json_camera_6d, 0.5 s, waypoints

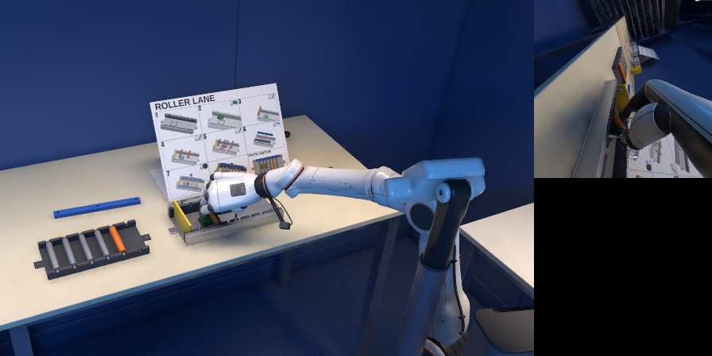R -160 99 1679, -45 31 84, -89 -2 -46, 3, tips 16 49 176, 23 82 177, 9 64 89, -14 61 80, -31 60 72. Base. Camera 1054, 7 -83 -55
{"arm": {"position": [-0.160, 0.099, 1.679], "rotation": [0.126, 0.950, -0.287, -0.886, -0.023, -0.462], "gripper": 0.003, "thumb": [0.016, 0.049, 0.176], "index": [0.023, 0.082, 0.177], "middle": [0.009, 0.064, 0.089], "ring": [-0.014, 0.061, 0.080], "little": [-0.031, 0.060, 0.072]}, "base": [0.000, 0.000, 0.000]}

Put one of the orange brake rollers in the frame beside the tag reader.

{"arm": {"position": [-0.160, 0.102, 1.681], "rotation": [0.127, 0.950, -0.286, -0.886, -0.021, -0.463], "gripper": 0.001, "thumb": [0.018, 0.057, 0.174], "index": [0.024, 0.073, 0.174], "middle": [0.009, 0.064, 0.089], "ring": [-0.015, 0.062, 0.079], "little": [-0.030, 0.059, 0.073]}, "base": [0.000, 0.000, 0.000]}
